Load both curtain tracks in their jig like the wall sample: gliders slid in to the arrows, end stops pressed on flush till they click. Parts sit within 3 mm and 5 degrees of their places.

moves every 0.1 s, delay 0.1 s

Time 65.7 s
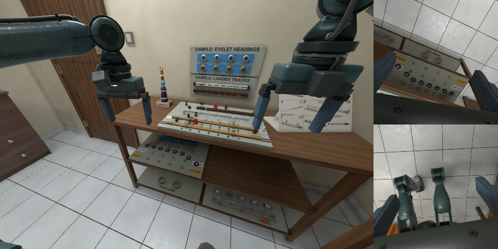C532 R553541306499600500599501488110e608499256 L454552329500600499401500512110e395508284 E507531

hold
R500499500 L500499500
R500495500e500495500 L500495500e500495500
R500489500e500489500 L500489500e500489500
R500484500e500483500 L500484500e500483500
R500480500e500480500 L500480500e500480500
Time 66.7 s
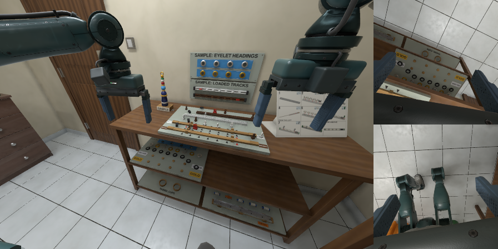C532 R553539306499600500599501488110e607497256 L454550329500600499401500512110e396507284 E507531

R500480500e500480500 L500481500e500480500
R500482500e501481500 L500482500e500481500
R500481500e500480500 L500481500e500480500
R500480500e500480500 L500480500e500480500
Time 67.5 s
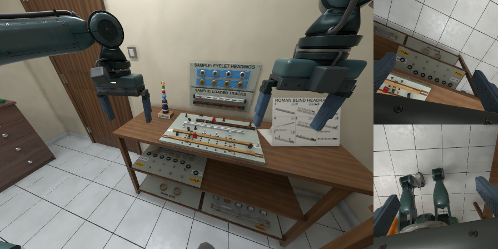C532 R553539306499600500599501488110e607497256 L454550329500600499401500512110e396507284 E507531

R500481500e500480500 L500481500e500480500
R500481500e500480500 L500481500e500480500
R500480500e500480500 L500480500e500480500
R500480500e500480500 L500480500e500480500
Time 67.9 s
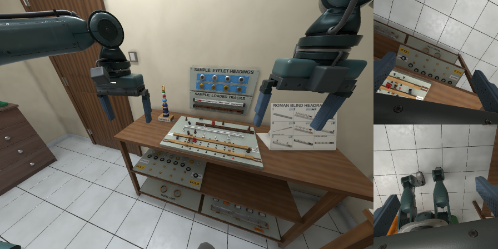C532 R553539306500600500599501488110e607497256 L454550329500600499401500512110e396507284 E507531

R500480500e500480500 L500480500e500480500
R500480500e500480500 L500480500e500480500
R500481500e500480500 L500480500e500480500
R500481500e501480500 L500481500e499481500
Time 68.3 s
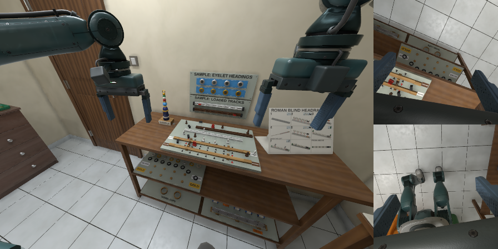C532 R553539306499600500599501488110e607497256 L454550329500600499401500512110e396507284 E507531

R500484500e501481500 L500484500e499481500
R500488500e502484501 L500489500e499484500
R500494500e501491500 L500494500e499491500
hold
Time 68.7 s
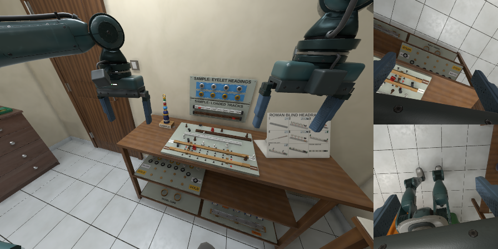C532 R553541306499600500599501488110e608499256 L454552329500600499401500512110e395508284 E507531

hold
hold
hold
hold
R508499493 L493505499500504500500
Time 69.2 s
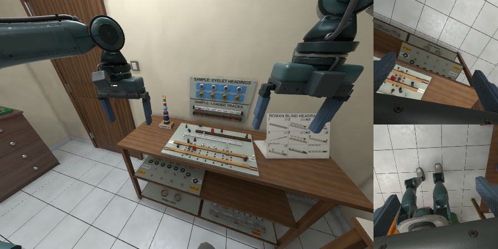C532 R553541306499600500599501488110e608499256 L454552329500600499401500512110e395508284 E507531

R518500484 L485513498500509500500
R530500471 L475523495500516500500
R540499462e532521462 L467531494500522500500
R546499457e533527456 L460537493500526500500
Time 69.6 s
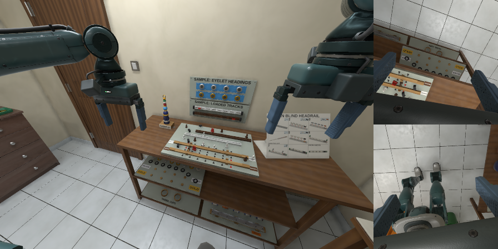C532 R562541298499600501599501488110e618505245 L447559327500600499404500528110e387516280 E507531

R547500456e530533457 L458538493501528500500
R543500459e525536462 L457539493501528501500
R538500464499500499500e517532467 L459538493500527501500
R528500474e509519472 L463534494500524501500
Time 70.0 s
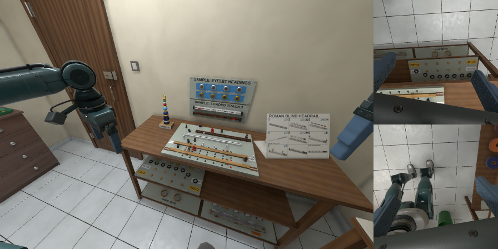C532 R581541280499600501599501488110e629519229 L429576324500600500423500564110e375530270 E507531

R518500483e503506476 L469528494500521501500
R509499491e500499486 L477520496500515500500
Re500499495 L485514498500510500500
R501500500 L493507500
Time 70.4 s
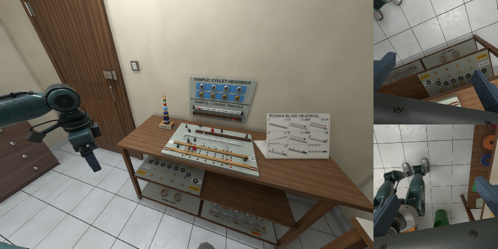C532 R588541274500600500599500489110e630521222 L417586322500600500443500582110e371536263 E507531

hold
hold
hold
L500499500
hold
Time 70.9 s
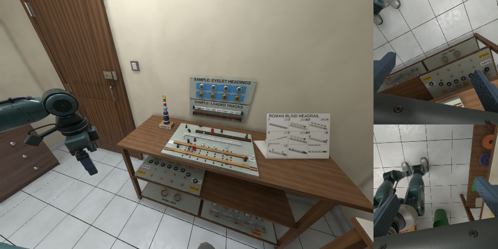C532 R588541274500600500599500488110e630521222 L416587322500600500445500583110e370537262 E507531

L500499500
L500499500
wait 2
E509503
E532512
E565523
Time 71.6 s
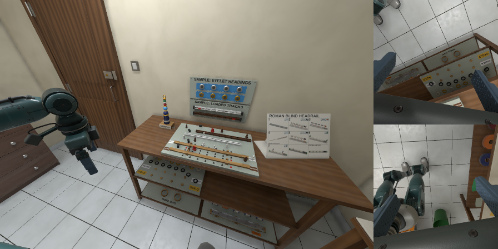C532 R588541273500600500599500488110e630521221 L417587322500600500445500584110e371537263 E508532

E593533
E606537
E597534
E568524
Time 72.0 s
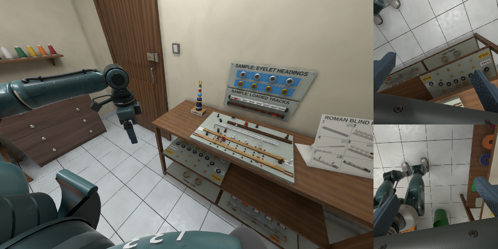C540 R600538237500600500588500452110e620517173 L460584347500600500481500598110e394533309 E530539

hold
hold
hold
hold
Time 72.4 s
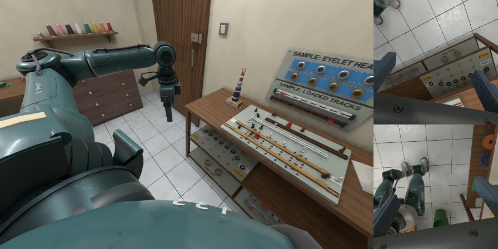C543 R601536220500600500578500437110e609516154 L481582352500600500498500600110e411532326 E540543

hold
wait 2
B503502497
B510505489
B520510479
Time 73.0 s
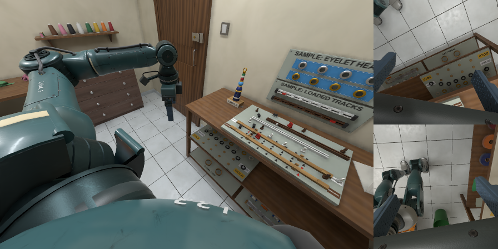C543 R601536219500600500577500437110e609516154 L482582353500600500498500600110e412532327 E540543

B531514470
B540518461
B547521453
B553524447
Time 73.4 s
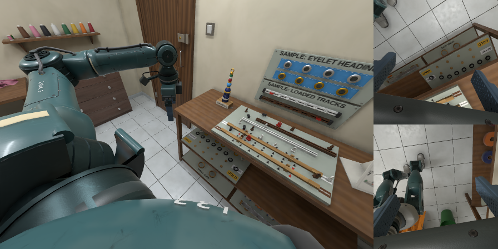C543 R601536219500600500577500437110e609516153 L482582353500600500498500600110e409532323 E540543

B557525442
B561526439
B563527437
B563528437
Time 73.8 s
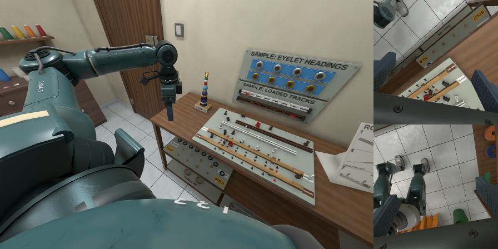C544 R601536219500600500577500437110e608516153 L482582352500600500498500600110e411532327 E540543

B561527439
B557525442
B553523447
B546520453
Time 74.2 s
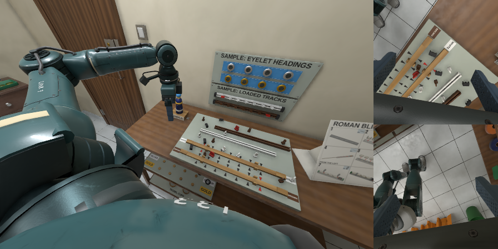C544 R601536219500600500577500437110e608516153 L482582352500600500498500600110e411531327 E540543

B539517461
B530514469
B521510478
B511506488
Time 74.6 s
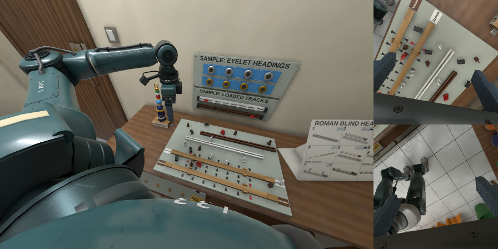C544 R601536219500600500577500437110e608516153 L482582352500600500498500600110e411531326 E540543

hold
hold
hold
hold
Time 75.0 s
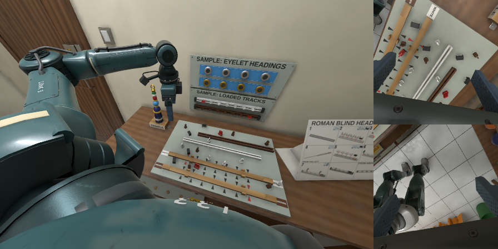C543 R601536219500600500577500437110e609516153 L482582353500600500498500600110e411532327 E540543

hold
hold
hold
hold
B502497496
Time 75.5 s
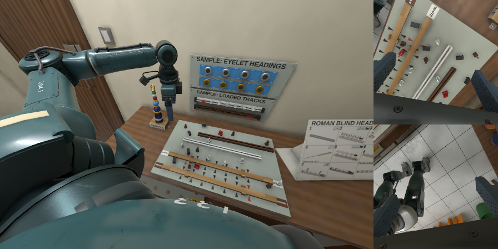C544 R601536219500600500577500437110e608516153 L482582352500600500498500600110e411532327 E540543

B506491490
B511484482
B515477476
B518472470
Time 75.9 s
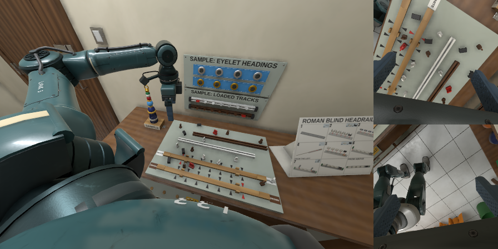C544 R601536219500600500577500437110e609516153 L482582352500600500498500600110e412532327 E540543

B521468465
B522466461
B523464460
B523464460
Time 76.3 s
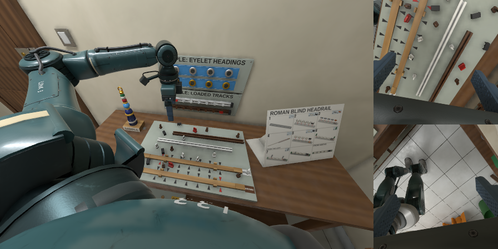C544 R601536219500600500577500437110e608516153 L482582352500600500498500600110e411532327 E540543

B523465461
B522467463
B519470467
B516475473
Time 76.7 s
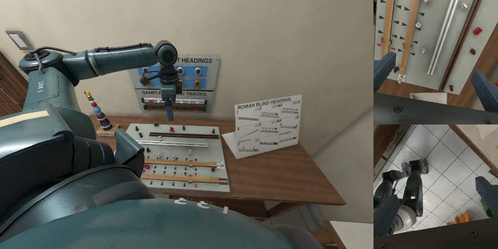C544 R601536219500600500577500437110e608516153 L482582352500600500498500600110e411531327 E540543

B512481479
B509488485
B504494492
hold
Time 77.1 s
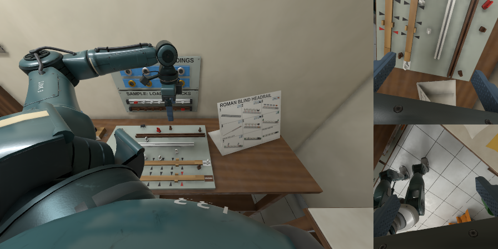C544 R601536219500600500577500437110e608516153 L482582352500600500498500600110e411532327 E540543

hold
hold
hold
hold
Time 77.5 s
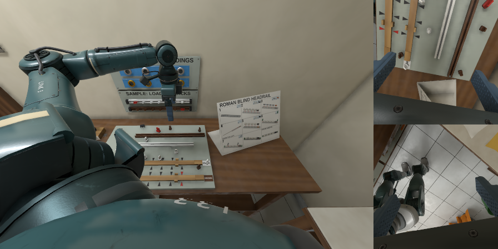C544 R601536219500600500577500437110e608516153 L482582352500600500498500600110e411532327 E540543

hold
hold
L495509501
L489520503500500500460
L482533504500500500460
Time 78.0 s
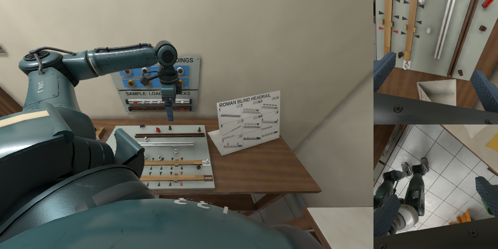C544 R601536219500600500577500437110e608516153 L481584353500600500498500600110e409533326 E540543

L477542506500500500460
L474547507
L474548507
L474547506500500500460
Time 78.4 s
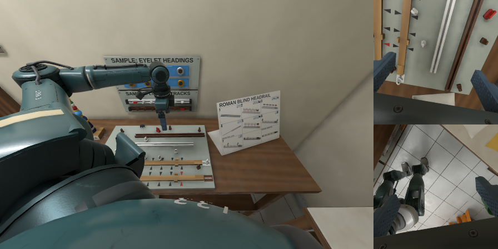C544 R601536219500600500577500437110e608516153 L472600355500600500499500600107e405539322 E540543

L474547506500499500460
L474547507500499501460
L475547507500500501460
L477545506500500500465
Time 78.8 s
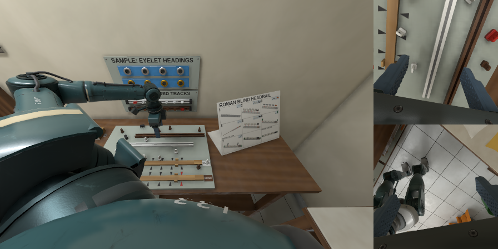C544 R601536219500600500577500437110e608516153 L460623358499600500498500600066e401543319 E540543

L481541504
L488532503
L494522502
L498511501
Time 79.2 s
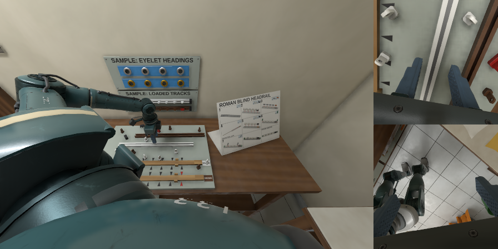C544 R601536219500600500577500437110e608516153 L453637359500600499498501600036e403543320 E540543

hold
hold
hold
L500507500
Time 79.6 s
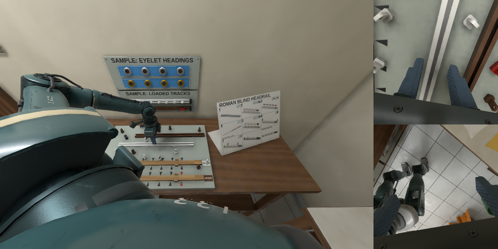C544 R601536219500600500577500437110e608516153 L452640359500600500498500600036e404543321 E540543

L500514499e506503504
L500519499e508505506
L500519500e508506505
L500515500
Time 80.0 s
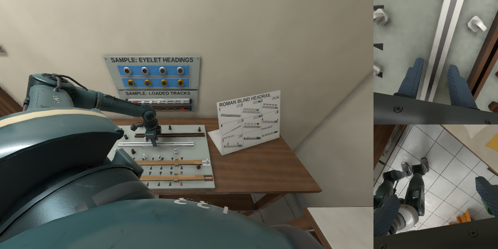C544 R601536219500600500577500437110e608515153 L452647359500600499498501600036e406544323 E540543

L500511500
hold
L500502500
hold
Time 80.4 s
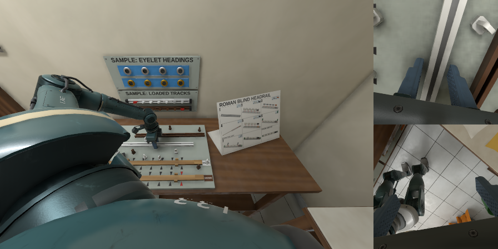C544 R601536219500600500577500437110e608515153 L452650359500600500498500600036e408545325 E540543

L499500500500500500481
hold
hold
hold
hold
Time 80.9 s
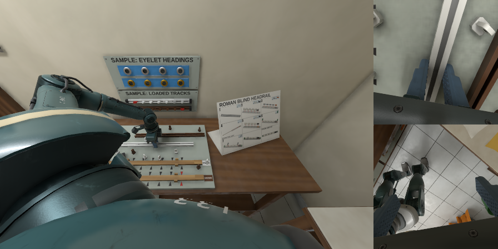C544 R601536219500600500577500437110e608516153 L452650359500600500498500600022e408545325 E540543

L500500500500500500494
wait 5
L500501500
hold
hold
L500491500
L500480498
L500471489
L500470478
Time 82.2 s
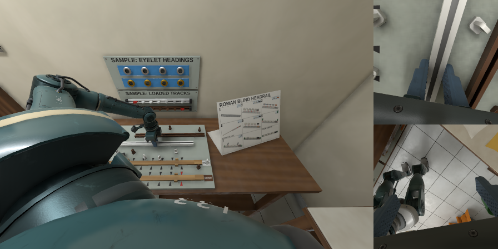C544 R601536219500600500577500437110e608515153 L452644358500600500498500600022e403544320 E540543

L500479464
L499492454
L499500451
L500503455
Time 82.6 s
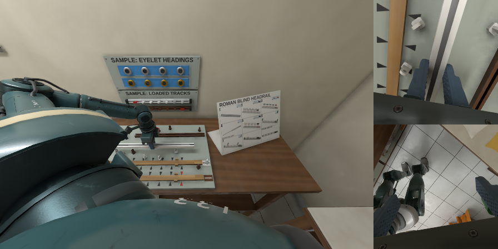C544 R601536219500600500577500437110e608515153 L452637342500600500498500600022e395543311 E540543

L500504467
L500506479
L500505490
hold
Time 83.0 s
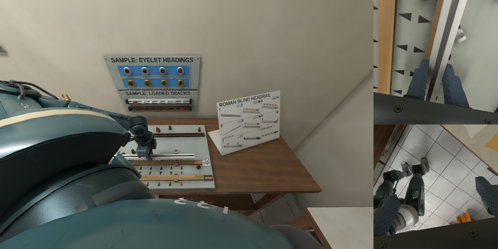C544 R601536219500600500577500437110e608515153 L452639330500600500498500600022e393543309 E540543

hold
hold
L499508500
L499516500
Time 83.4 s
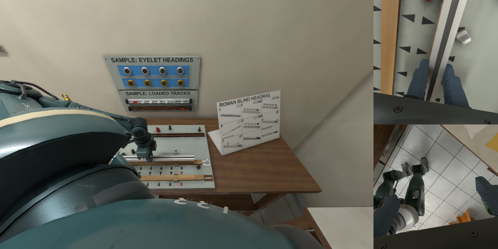C544 R601536219500600500577500437110e608516153 L452641330500600499497501600022e394543309 E540543

L499518500
L500514500
L500509500
L500505500
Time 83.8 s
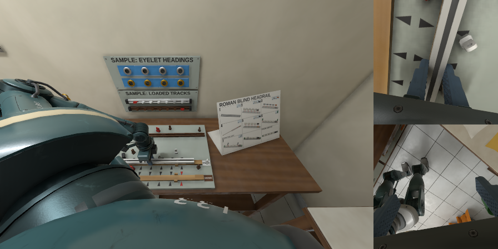C544 R601536219500600500577500437110e608516153 L452647329500600499498501600022e397543313 E540543

L502502500
L503502500
hold
hold
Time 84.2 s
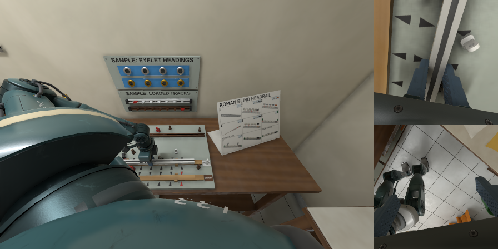C544 R601536219500600500577500437110e608516153 L452647330500600499497501600022e397544314 E540543

hold
L500500500
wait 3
L500500500500500500510
L500500500500500500508
hold
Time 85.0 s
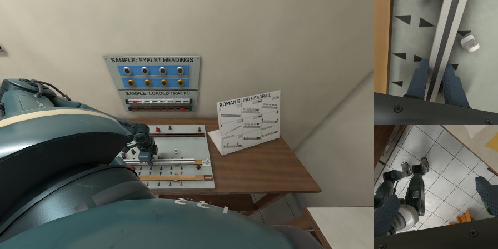C544 R601536219500600500577500437110e608516153 L452647329500600499497501600026e397544314 E540543

hold
hold
hold
L501490500
L502480502500500500506
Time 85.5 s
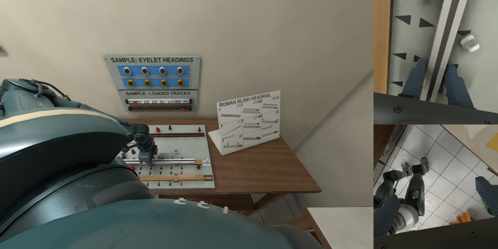C544 R601536219500600500577500437110e608515153 L452646329500600499498501600030e397543313 E540543

L505473511
L508472523
L514481536
L518493545
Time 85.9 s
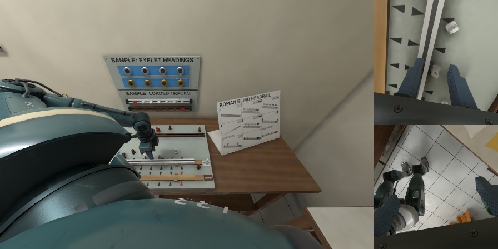C543 R601536219500600500577500437110e608516153 L456635339500600500497500600036e396543313 E540543

L520499550
L519500550
L519500549500499500500
L519501548e533501527
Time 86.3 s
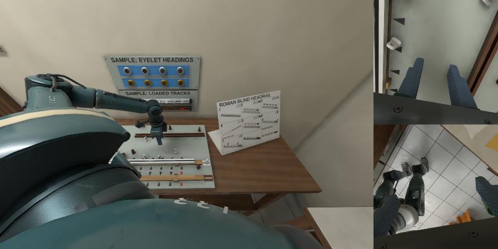C544 R601536219500600500577500437110e608515153 L464635360500600499497501600036e408544325 E540543

Re498498498 L518503546
L516505542
L510510528
L506512516
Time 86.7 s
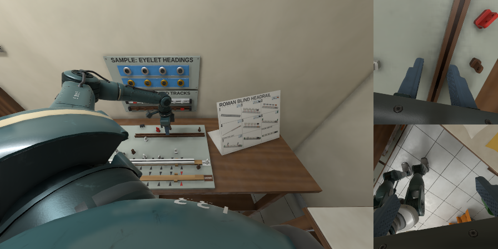C544 R601536219500600500577500437110e608515153 L470638376500600499497501600036e421546334 E540543

L502509506
L501503502
hold
hold
L499507500
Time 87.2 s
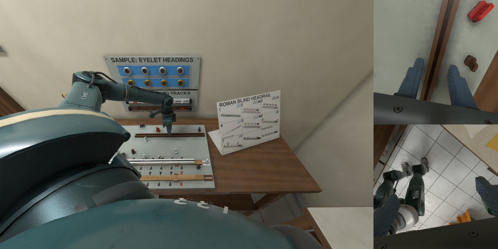C544 R601536219500600500577500437110e608515153 L471640378500600499497501600036e423547335 E540543

L499514500
L500519500
L500519500
L500516500
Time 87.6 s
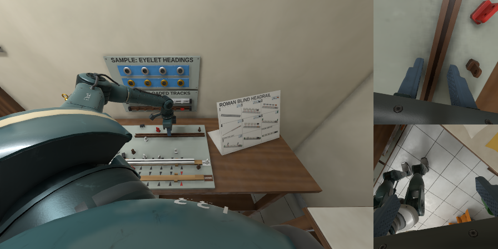C544 R601536219500600500577500437110e608515153 L471646378500600499497501600036e426549336 E540543

L500512500
L500506500
hold
hold
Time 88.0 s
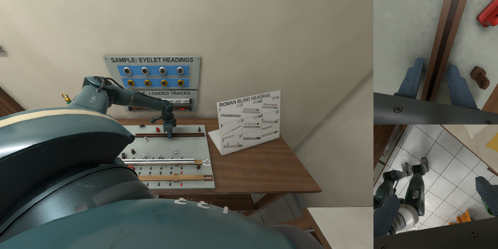C544 R601536219500600500577500437110e608515153 L471650378500600499497501600036e427551336 E540543

L500500500500500500481
hold
hold
hold
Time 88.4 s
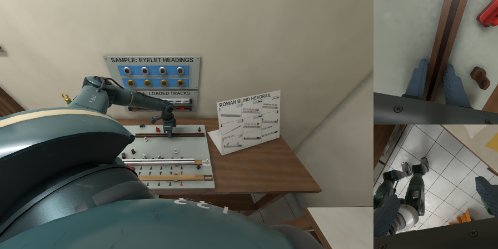C544 R601536219500600500577500437110e608515153 L471650378500600499497501600022e427551336 E540543

hold
hold
L500500500500500500494
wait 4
L500488500
L499476498
L496469487
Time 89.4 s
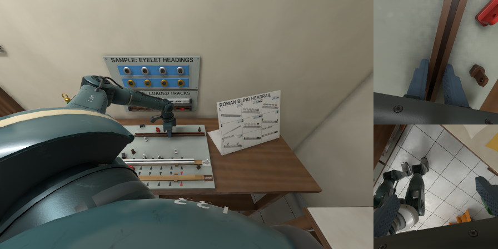C544 R601536219500600500577500437110e608515153 L471645378500600500497500600022e425549335 E540543

L492471472
L488481458
L486493449
L485500445
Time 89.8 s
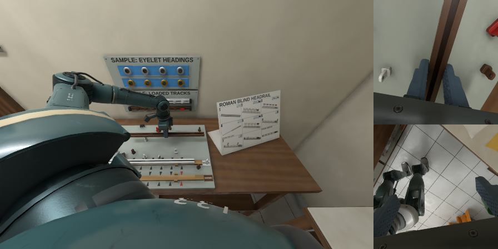C544 R601536219500600500577500437110e608515153 L466637362500600500497500600022e411545327 E540543

L485501445
L485500445
L485500444
L485500444499501500500
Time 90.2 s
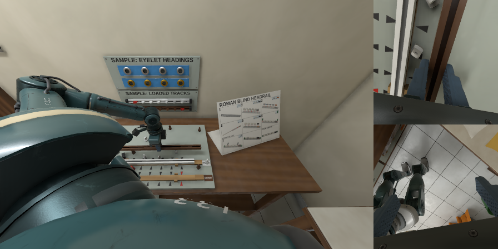C544 R601536219500600500577500437110e608515153 L460637338500600500497500600022e400543317 E540543

L485501445e480496474
L485501447e482497475
Re501501500 L487502452500500500500e486496479
L490504464e493495489
